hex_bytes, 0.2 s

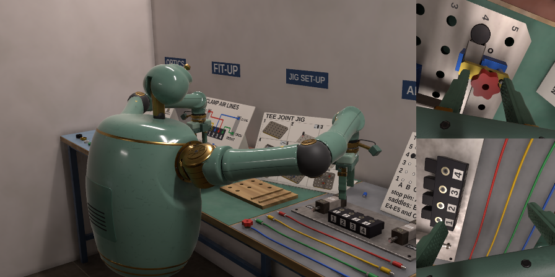R 398 535 1424, 0 100 -1, -44 0 -90, 110. L -61 591 2180, -1 100 0, 76 0 65, 44. Base. Camera 707, -1 25 97, 100 4 0

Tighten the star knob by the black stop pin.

8008008008008008000007FD7FF7FF7F27F7467F79800800800
